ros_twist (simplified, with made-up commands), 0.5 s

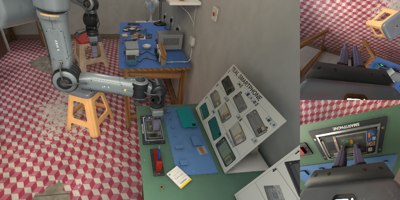R 263 -509 23, 0 0 -100, 76 66 0, 24. L 455 70 167, -1 0 -100, 62 79 -1, 15. Base. Camera -405 -906 721, 68 44 -58, 56 -83 3

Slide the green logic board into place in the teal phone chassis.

right_twist: {linear: {x: 0.000, y: 0.000, z: 0.010}, angular: {x: 0.00, y: 0.00, z: 0.00}}
right_gripper: {position: 0.022}
left_twist: {linear: {x: 0.000, y: 0.000, z: 0.000}, angular: {x: 0.00, y: 0.00, z: 0.00}}
left_gripper: {position: 0.015}
cmd_vel: {linear: {x: 0.000, y: 0.000}, angular: {z: 0.000}}
